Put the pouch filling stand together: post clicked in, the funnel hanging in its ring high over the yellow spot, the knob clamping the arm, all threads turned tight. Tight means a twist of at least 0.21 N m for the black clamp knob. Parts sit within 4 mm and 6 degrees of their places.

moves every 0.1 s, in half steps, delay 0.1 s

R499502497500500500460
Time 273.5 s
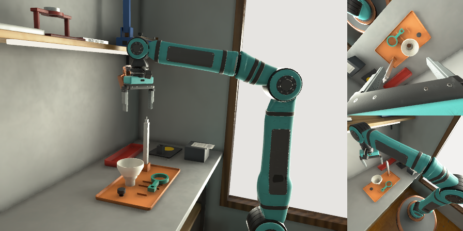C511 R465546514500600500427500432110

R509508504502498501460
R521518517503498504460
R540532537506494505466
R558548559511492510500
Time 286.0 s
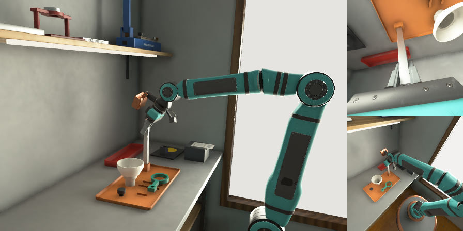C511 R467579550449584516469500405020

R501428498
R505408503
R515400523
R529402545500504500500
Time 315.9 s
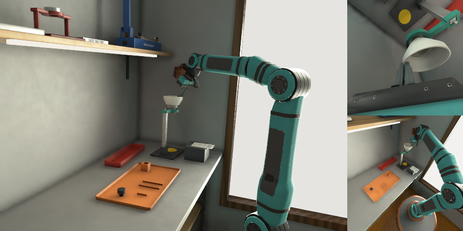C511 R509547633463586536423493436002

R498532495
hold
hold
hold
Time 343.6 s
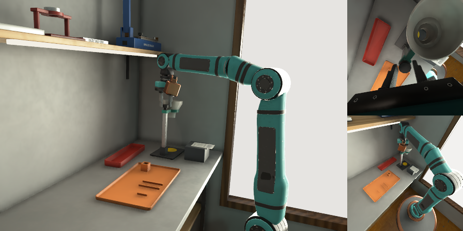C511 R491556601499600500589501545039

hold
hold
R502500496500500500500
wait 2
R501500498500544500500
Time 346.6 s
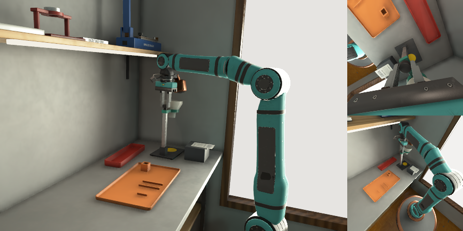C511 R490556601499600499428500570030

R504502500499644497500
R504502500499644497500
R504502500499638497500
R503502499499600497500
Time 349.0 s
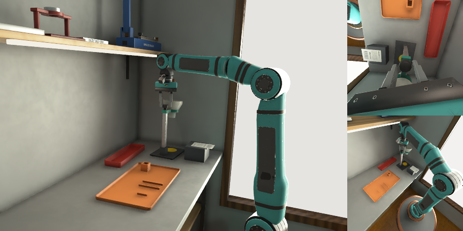C511 R491556601500600500400500494039

R501502498500356500500
R501502498500356500500
R501502498500356500500
R499500497500356500500
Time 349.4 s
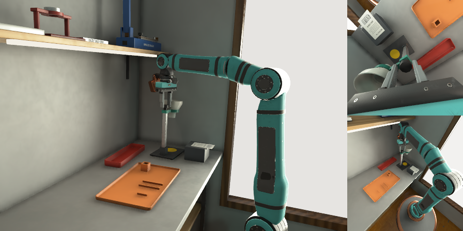C511 R491556601501600500435501424039

R499500497499356502500
R500500496499356502500
R502502496500356500500
R500502496500356500500
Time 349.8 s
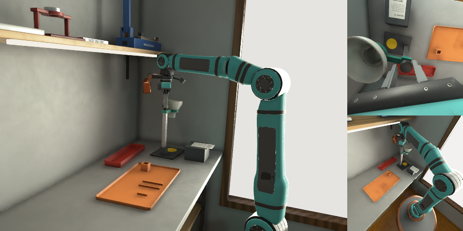C511 R490556601500600501511501401039

R499502497500356500500
R499500497498356499500
R499500497498356499500
R499500497498356499500
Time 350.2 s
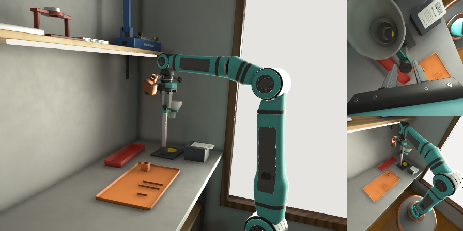C511 R491556601499600500579501439039

R499502497500356500500
R499502497500356500500
R500502496500362500500
R500500496500400500500
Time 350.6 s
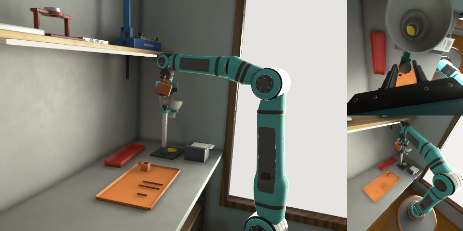C511 R490556601499600500599501515039

R502500496500444500500
hold
R501502498501496498461
R499502497
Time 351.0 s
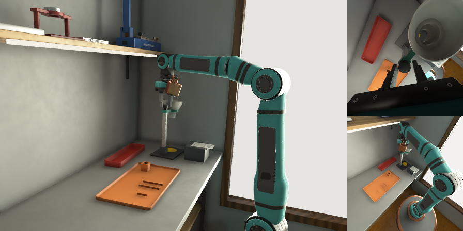C511 R491556601499600499588501547039

hold
hold
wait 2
R501502498500544500500
R501502498500590500500
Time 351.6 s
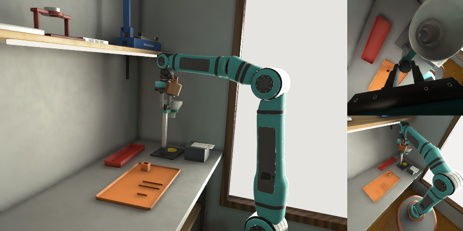C511 R490556601500600499588501547030

R501502498502628501500
R500502500502642501500
R500502500503644499500
R500502500503646499500
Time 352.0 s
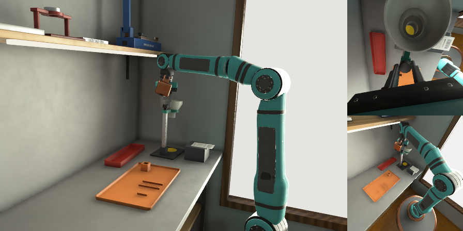C511 R490556601499600499600501493030

R500502500503646499500
R500502500502646501500
R500502500502646501500
R500502500502646501500
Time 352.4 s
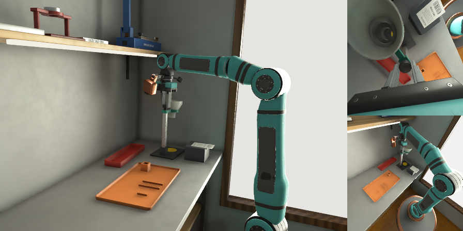C511 R491556601500600500564500423030

R500502500501646498500
R500502500501646498500
R500502500501648498500
R500502500503648499500
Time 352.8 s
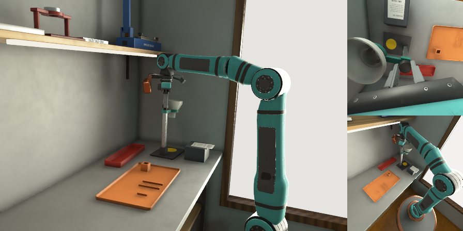C511 R491556601500600500489500401030

R500502500503648499500
R500502500503646499500
R499502502503646499500
R499504502503646499500
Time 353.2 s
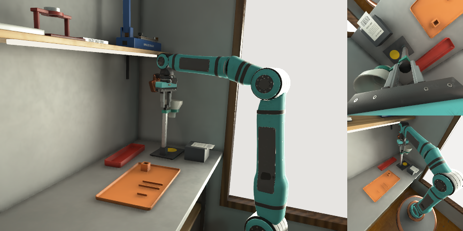C511 R490556601500600499420500440030

R501504503503646499500
R502504501503646499500
R502504501503646499500
R502504501502646496500
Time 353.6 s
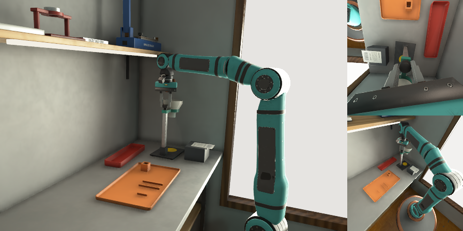C511 R490556601500600499401500516030

R502504501502648496500
R502504501502648496500
R502504501501648498500
R502504501501646498500
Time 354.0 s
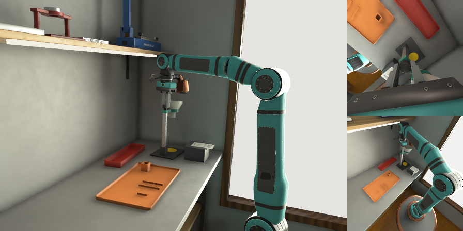C511 R490556601499600499443500582030

R502504501501646498500
R502504501499638497500
R502504501499602497500
R503502499499558497510
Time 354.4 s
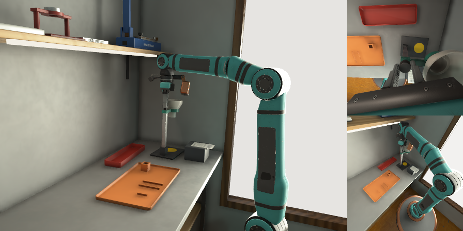C511 R490556601499600500520500598030

R503502499501524498509
hold
R500502496500502500500
hold
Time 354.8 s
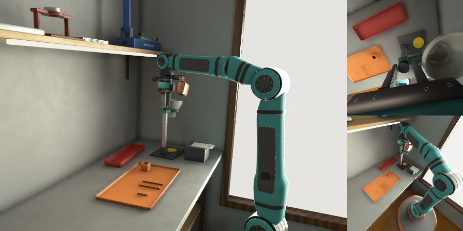C511 R491556601500600500544500590039

R499502497
hold
hold
R502500496500456500500
R502500496500410500500
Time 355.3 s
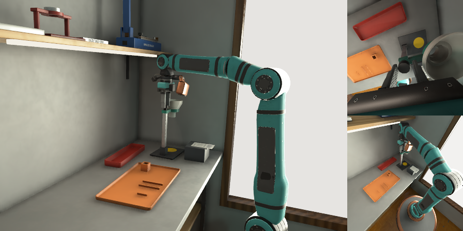C511 R490556601500600499544501590039

R500500496500372500500
R499502497500360500500
R499502497500356500500
R499502497500356500500
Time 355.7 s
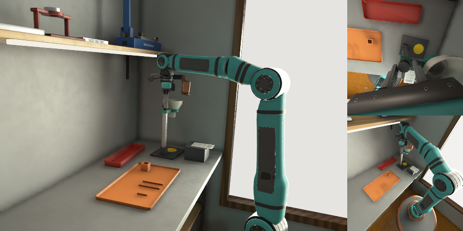C511 R491556601500600499488501599039

R499500497500356500500
R500500496500356500500
R502500496500356500500
R502502496502356501500
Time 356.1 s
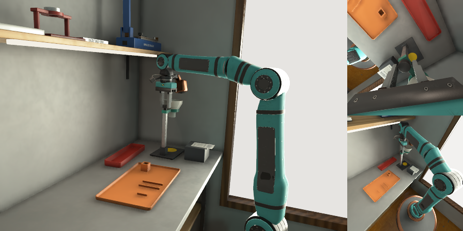C511 R490556601501600499420501560039

R501502498501356503500
R499502497499356502500
R499500497500356500500
R499500497500356500500
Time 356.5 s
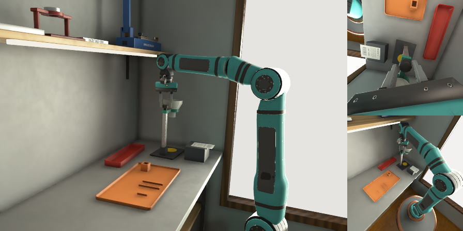C511 R491556601500600500401500484039

R500500496500356500500
R502500496500356500500
R501502498500356500500
R501502498499356502500
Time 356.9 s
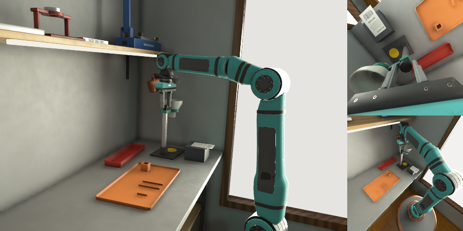C511 R490556601501600500443501418039

R499502497499356502500
R499500497500356500500
R499500497500356500500
R499500497500356500500
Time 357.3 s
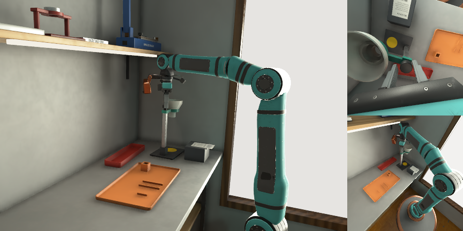C511 R491556601500600501520501402039

R500502496498356499500
R500502496498356499500
R500502496498356499500
R499502497500356500500
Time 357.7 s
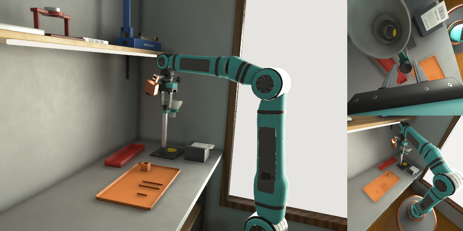C511 R491556601499600500585501447039

R499500497500356500500
R499500497500362500500
R499500497500400500500
R501502498500444500500
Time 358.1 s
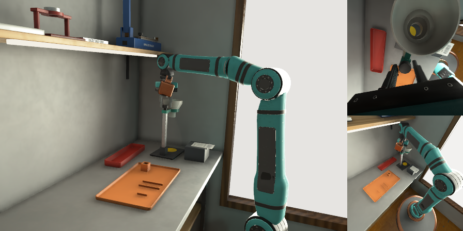C511 R490556601499600500597501524039

hold
R502502496501496498461
hold
hold
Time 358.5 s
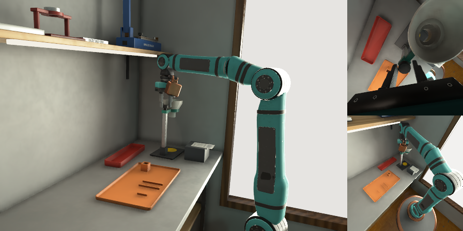C511 R491556601499600499588501547038

R501500498500500500500
hold
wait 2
R501500498500544500500
R501500498500586500500
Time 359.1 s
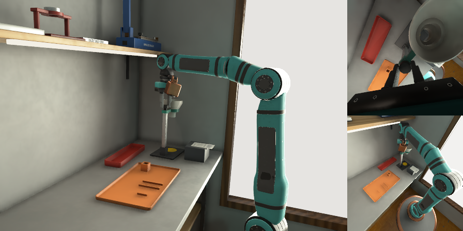C511 R490556601500600499588501547030

R501502498502622501500
R501502498502636501500
R501502498502640501500
R501502498502640501500
